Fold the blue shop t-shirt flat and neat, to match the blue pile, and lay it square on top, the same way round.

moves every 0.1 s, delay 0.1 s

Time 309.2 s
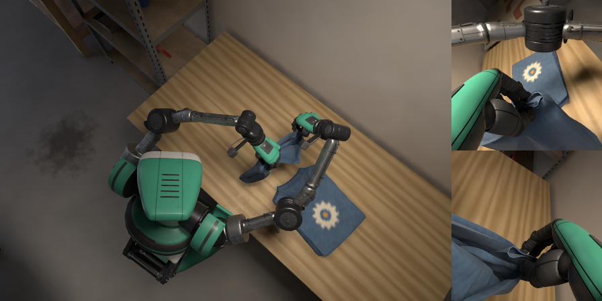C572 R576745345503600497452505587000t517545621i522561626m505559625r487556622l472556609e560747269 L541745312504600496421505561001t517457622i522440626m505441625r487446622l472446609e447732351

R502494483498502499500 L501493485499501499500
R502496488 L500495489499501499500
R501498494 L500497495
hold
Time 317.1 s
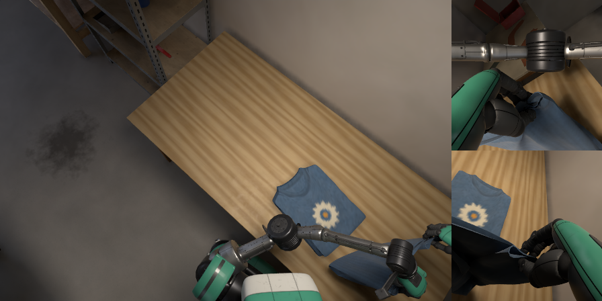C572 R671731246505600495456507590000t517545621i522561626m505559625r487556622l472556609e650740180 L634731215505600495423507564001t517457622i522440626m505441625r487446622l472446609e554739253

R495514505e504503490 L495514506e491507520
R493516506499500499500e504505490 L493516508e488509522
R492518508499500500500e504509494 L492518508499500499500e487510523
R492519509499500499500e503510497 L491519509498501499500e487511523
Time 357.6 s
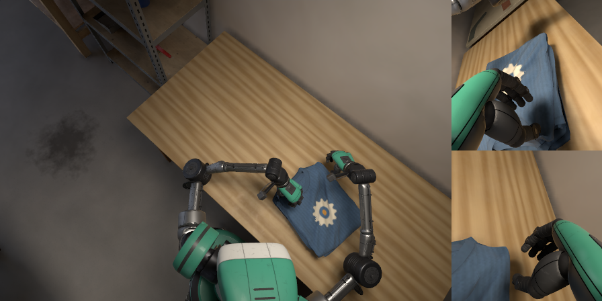C572 R620782322502600496485504599036t515521624i521573625m504572625r487573622l472575609e626761221 L568783285502600497420503559035t515478625i521428626m504428626r488427621l472426610e477775313

R523487469501495501500r500502500l500502500 L519487474501498500500t501503500i500497500m500497500r500498500l500497500
R523489469501495501500t500498500i500502500m500502500r500502500l500503500 L520489473501498501500t501502500i500499500m500499500l500499500
R522491469501495501500t500498500i500502500r500502500e512500473 L520491473t500503500i500497500m500498500r500497500l500498500
R522494469501495501500t500498500i500502500m500502500r500502500l500502500e511500472 L520493473500498500500i500499500r500499500
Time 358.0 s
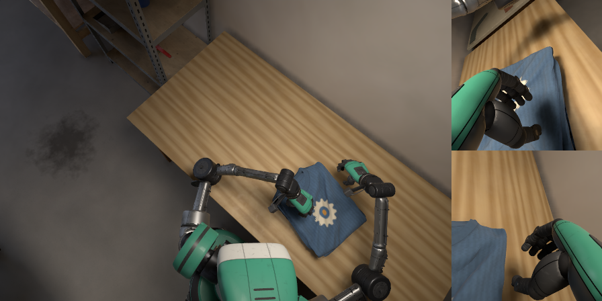C572 R629777309501600498479502598041t515519624i521575625m504575625r487575622l473577609e632762210 L576777275501600499418501558040t515480625i521426626m504425626r488425621l472423610e488771312

R521496469501495500500 L519496474501498500500t500502500i500498500m500498500r500498500l500498500
R520498470501495500500 L518497475501498500500
R519499471500496500500 L517499476e520491494
R520499471500496501500 L517499476500498500500
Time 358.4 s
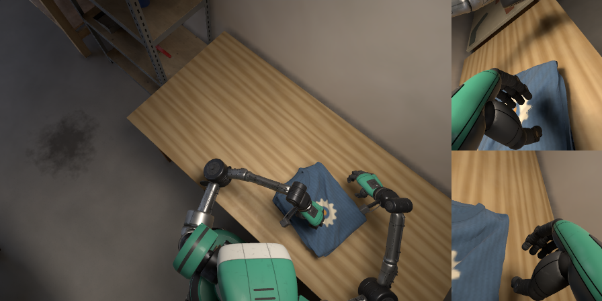C572 R638776297501600501472500596045t515517624i521576625m504577625r487577622l473579609e636763199 L584776264500600500417500556044t515483625i521424626m504424626r488423621l472421610e498768310

R519500471499496501500 L517500476
R519500470499495500500 L518500475500498499500
R519501470500495500500 L518500474500498499500
R519502470500496500500 L518500475
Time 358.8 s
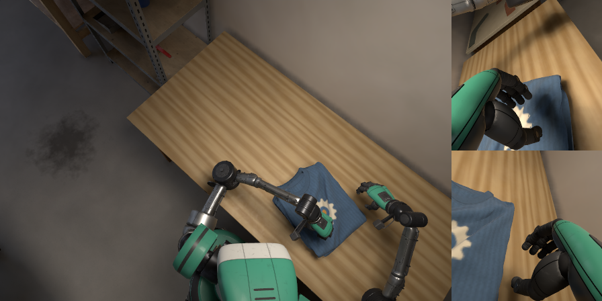C572 R646776285500600500466500594045t515517624i521576625m504577625r487577622l473579609e638764190 L591776254500600500416500554044t515483625i521424626m504423626r488423621l472421610e507764307

R519503470500496500500 L518501475500498500500
R519504470499496500500 L517501475
R518505472499496500500 L516501477500498500500
R515505476500496500500e500498483 L514501480
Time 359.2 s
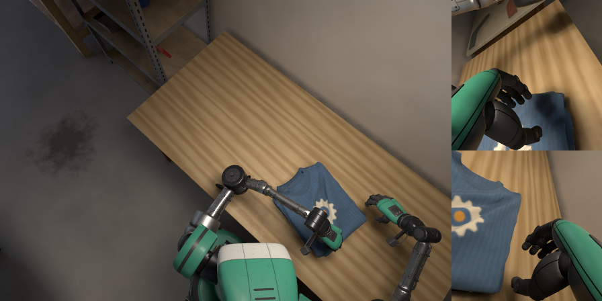C572 R654777272500600501460500592045t515517624i521576625m504577625r487577622l473579609e639765181 L599776244499600500414499551044t515483625i521424626m504423626r488423621l472421610e516762301

R511504482500497500500 L511501484500499499500
R507502487 L508501489
R503502493 L504501494
hold
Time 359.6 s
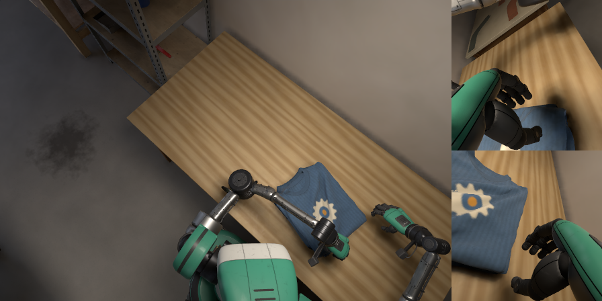C572 R659779264500600501457500590045t515517624i521576625m504577625r487577622l473579609e639765176 L604777237500600500414500550044t515483625i521424626m504423626r488423621l472421610e521761297

hold
hold
L499502499
L499506498500501500500
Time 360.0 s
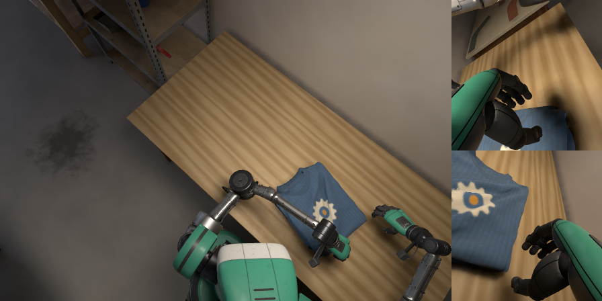C572 R659779264500600500457500590045t515517624i521576625m504577625r487577622l473579609e639765175 L604777236500600500414500550044t515483625i521424626m504423626r488423621l472421610e522761297

L499511497500502500500
L499514496500503500500t500501500l500499500
L499517495500504500500
L499519495500505500500
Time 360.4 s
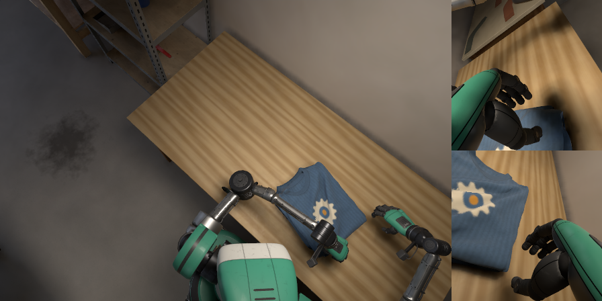C572 R659779264500600500457500590045t515517624i521576625m504577625r487577622l473579609e639765175 L604781235500600500415500553045t515483625i521424626m504423626r488423621l472421610e521763297

L499520495500505500500e498509502
L499520496499504499500
L499521497499504500500
L499520498500504500500
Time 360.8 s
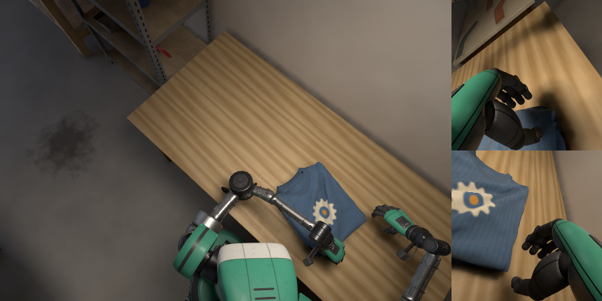C572 R659779264500600500457500590045t515517624i521576625m504577625r487577622l473579609e639765175 L604790233500600499419501558045t515484625i521424626m504423626r488423621l472420610e521767297

L499521498
L499520499
L499519499
L499517500
